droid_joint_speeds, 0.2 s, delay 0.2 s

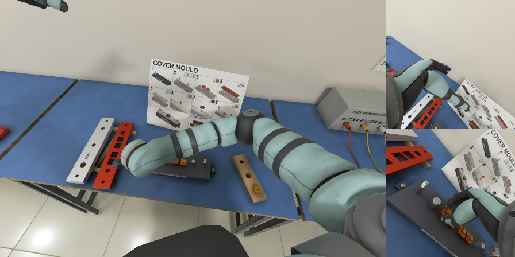R joints 71 20 -79 101 77 -129 161, 441 13 54, 2 0 -100, 93 -38 2, 18, tips 12 23 104, 20 54 105, 5 53 105. L joints 107 78 -54 127 98 -87 163, 461 99 511, 41 -75 -52, -86 -51 7, 81, tips 13 10 103, 18 -89 104, 3 -89 105. Torso joints 258. Base. Head -16 45. Camera 128 -21 579, 60 -19 -78, -27 -96 3

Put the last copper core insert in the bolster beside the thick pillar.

[-0.01, 0.00, -0.01, -0.02, -0.03, 0.03, -0.02, 0.96, 0.005, 0.008, -0.005, 0.000, -0.006, 0.000, -0.001, -0.005, -0.005, 0.00, 0.00, 0.00, 0.00, 0.00, 0.00, 0.00, 0.00, 0.000, 0.000, 0.000, 0.000, 0.000, 0.000, 0.000, 0.000, 0.000, 0.000, 0.000, 0.000, 0.00, 0.00, 0.00]
